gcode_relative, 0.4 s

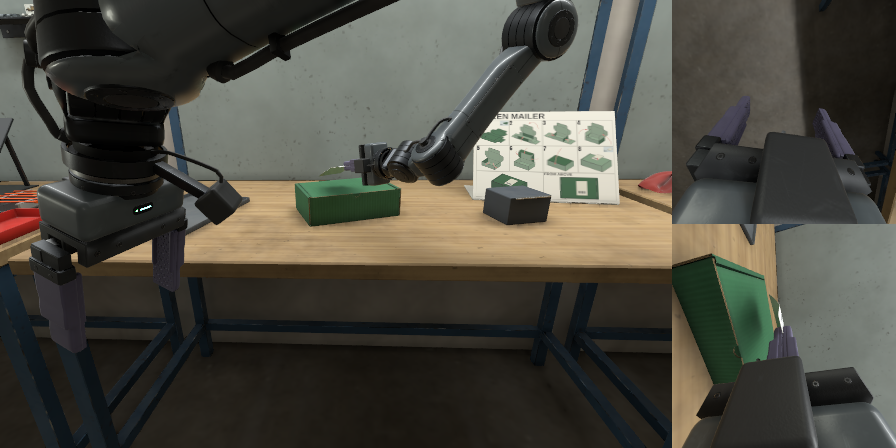R 357 -365 156, 81 -56 -18, 15 -10 98, 0. L 354 290 143, 26 0 -97, 0 -100 0, 92. Base. Camera 57 484 323, 35 -87 -34, -93 -37 -2

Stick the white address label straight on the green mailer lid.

T1 G91 G1 X16.5 Y-47.5 Z-3.2 A0.1 B-0.3 C-13.5 S1.2
